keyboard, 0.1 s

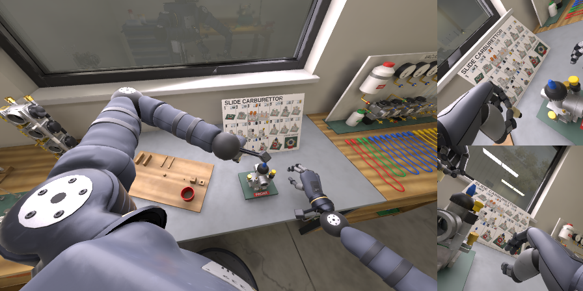R 317 559 331, -16 70 70, 5 -70 71, 23, tips 15 28 124, 24 66 125, 6 66 126, -10 40 66, -21 39 60. L 77 465 358, 4 100 8, -35 9 -93, 0, tips 17 -39 106, 19 -56 108, 7 -44 65, -10 -42 58, -22 -41 52. Base. Head 32 48. Camera 631, 0 74 67, 100 0 0

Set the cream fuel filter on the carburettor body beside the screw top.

L> d12 r5 s9 q4
